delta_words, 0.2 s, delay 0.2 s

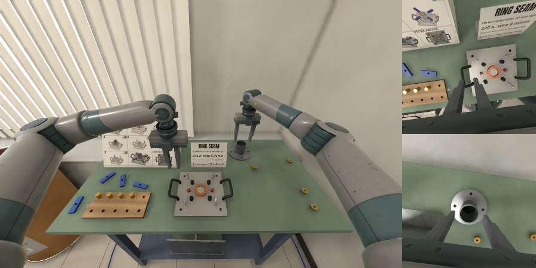R 249 496 635, 0 100 -1, 100 0 0, 76. L -113 434 379, 0 100 1, 100 0 1, 25. Base. Head 0 35. Camera 757, 0 58 81, 100 0 0

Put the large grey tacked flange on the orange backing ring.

R down 6 away 1 tipaway 1 L left 117 near 20 tipaway 0 B500500500
